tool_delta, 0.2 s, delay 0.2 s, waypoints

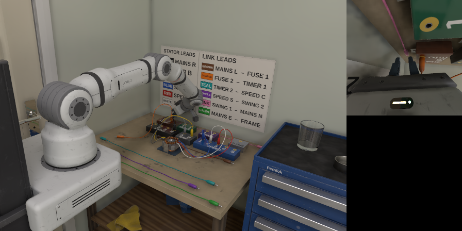R 26 564 1441, -44 67 59, -70 16 -70, 23. Base. Camera 602, 1 36 93, 100 -3 0

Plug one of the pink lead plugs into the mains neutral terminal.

R507503515501500500500 B500500500
